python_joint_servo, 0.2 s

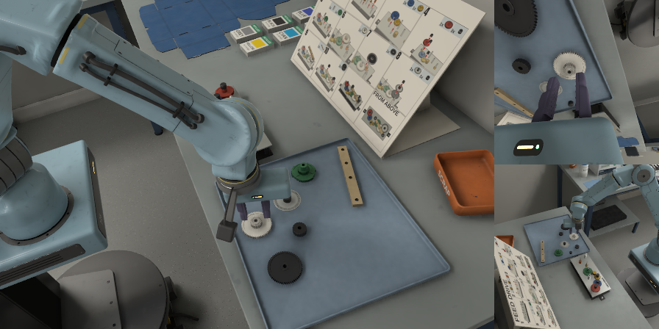R joints 47 33 18 103 -27 53 -108, 475 -287 50, 1 0 -100, -94 34 -1, 28. Torso joints 405. Base. Camera 396 -674 589, 16 67 -73, 92 -36 -12
arm.servo_j([0.827, 0.569, 0.306, 1.798, -0.465, 0.930, -1.885])
arm.gripper.move(0.028)
torso.move(0.405)
base.move(0.000, 0.000, 0.000)

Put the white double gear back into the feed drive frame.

arm.servo_j([0.823, 0.574, 0.301, 1.804, -0.467, 0.914, -1.874])
